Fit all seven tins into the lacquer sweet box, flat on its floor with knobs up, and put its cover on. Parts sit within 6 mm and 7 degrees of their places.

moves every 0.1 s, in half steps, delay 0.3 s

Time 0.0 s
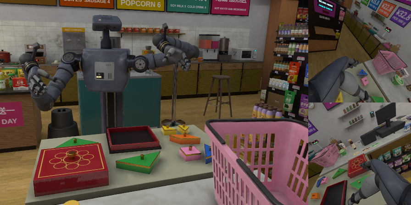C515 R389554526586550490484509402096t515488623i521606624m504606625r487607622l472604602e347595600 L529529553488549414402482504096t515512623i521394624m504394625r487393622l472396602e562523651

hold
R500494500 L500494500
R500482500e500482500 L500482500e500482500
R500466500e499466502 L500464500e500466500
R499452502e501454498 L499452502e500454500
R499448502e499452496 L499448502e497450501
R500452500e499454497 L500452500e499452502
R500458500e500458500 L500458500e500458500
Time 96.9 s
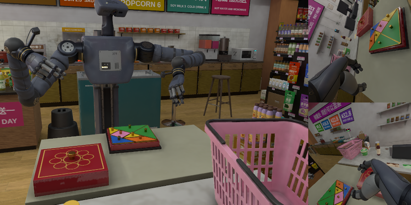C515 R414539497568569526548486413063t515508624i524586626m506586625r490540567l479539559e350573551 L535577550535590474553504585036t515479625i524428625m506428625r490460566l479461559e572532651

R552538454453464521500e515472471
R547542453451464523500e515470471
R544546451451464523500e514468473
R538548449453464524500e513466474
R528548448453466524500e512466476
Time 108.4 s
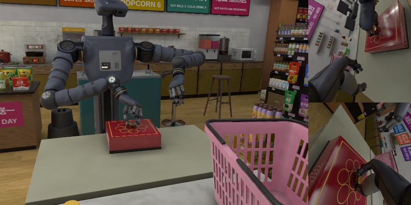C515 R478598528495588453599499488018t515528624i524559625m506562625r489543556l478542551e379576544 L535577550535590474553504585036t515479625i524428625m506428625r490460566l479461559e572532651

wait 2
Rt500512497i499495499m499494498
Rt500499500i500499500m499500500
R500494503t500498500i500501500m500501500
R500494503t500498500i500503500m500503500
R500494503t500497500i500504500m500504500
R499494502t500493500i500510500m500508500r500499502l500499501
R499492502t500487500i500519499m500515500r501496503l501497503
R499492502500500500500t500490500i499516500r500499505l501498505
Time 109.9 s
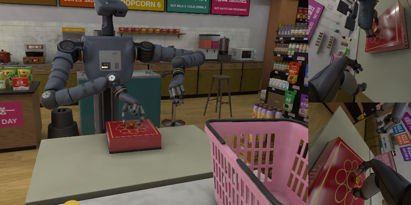C515 R478596529496588453599499488052t515513624i524581626m506581626r490541562l479539556e380575544 L535577550535590474553504585036t515479625i524428625m506428625r490460566l479461559e572532651

hold
Rr500499501l501500502
R498502499r500499501
hold
R500500500
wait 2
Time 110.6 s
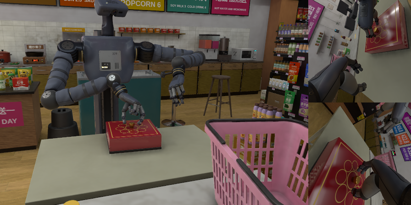C515 R478596529496588453599499488053t515513624i524580626m506581626r490540566l479539559e380575544 L535577550535590474553504585036t515479625i524428625m506428625r490460566l479461559e572532651

R500490500t500492500i500508500m500508500
R498476499t500489500i500511500m500511500
R497452500
R490434500e507468475
R470420496
R445418492
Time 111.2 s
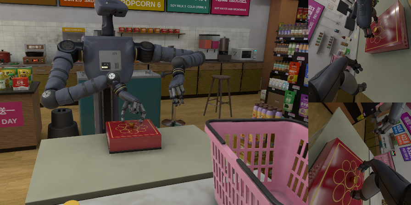C515 R477589529496588453599499488073t515503624i524591626m506591626r490540566l479539559e381574542 L535577550535590474553504585036t515479625i524428625m506428625r490460566l479461559e572532651

R419428489
R403446487
R399458486
R405462488
R421468490
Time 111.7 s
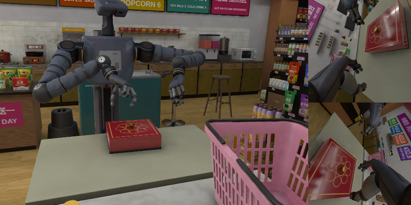C515 R461572527496588453599498488074t515502624i524591626m506592626r490540566l479539559e370564537 L535577550535590474553504585036t515479625i524428625m506428625r490460566l479461559e572532651

R438476491
R457484494
R475490496
R488496498
hold
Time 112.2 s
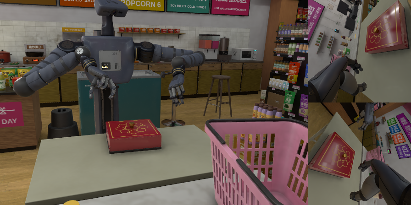C515 R441564524496588453599498488074t515502624i524591626m506592626r490540566l479539559e350558540 L535577550535590474553504585036t515479625i524428625m506428625r490460566l479461559e572532651

R500500500
hold
hold
hold
hold
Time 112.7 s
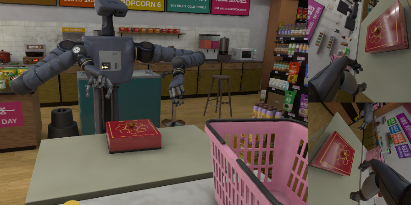C515 R440564524496588453599499488074t515502624i524591626m506592626r490540566l479539559e349558541 L535577550535590474553504585036t515479625i524428625m506428625r490460566l479461559e572532651

hold
hold
hold
hold
hold
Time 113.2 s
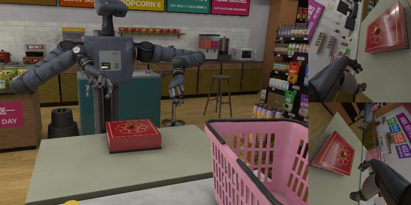C515 R440564524495588453599499488074t515502624i524591626m506592626r490540566l479539559e349558541 L535577550535590474553504585036t515479625i524428625m506428625r490460566l479461559e572532651

done
